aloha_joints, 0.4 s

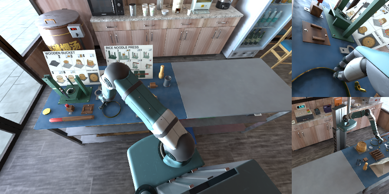R joints -28 58 97 -12 0, 586 298 15, 0 0 -100, 88 47 0, 0, tips 15 39 125, 21 52 125, 4 52 126. Torso joints 654. Base. Head -19 56. Camera 7 149 835, 53 -19 -82, -33 -94 0
[-0.491, 1.005, 1.696, -0.204, 0.000, 0.00, 0.015, 0.039, 0.125, 0.021, 0.052, 0.125, 0.004, 0.052, 0.126, 0.654, 0.000, 0.000, 0.000, -0.337, 0.970]

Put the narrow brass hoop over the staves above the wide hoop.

[-0.492, 0.955, 1.726, -0.186, 0.001, 0.00, 0.020, 0.075, 0.106, 0.020, 0.031, 0.114, 0.005, 0.039, 0.118, 0.654, 0.000, 0.000, 0.000, -0.336, 0.971]
